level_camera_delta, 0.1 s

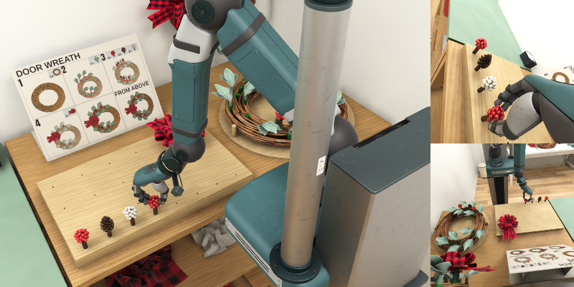R -189 882 841, 3 99 10, -97 0 25, 27, tips 15 25 124, 25 65 125, 7 67 125. Base. Camera 940, -2 64 77, 100 3 0

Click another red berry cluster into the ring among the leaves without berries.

R500491500500500500486t503528491i497484495m499487495 B500500500
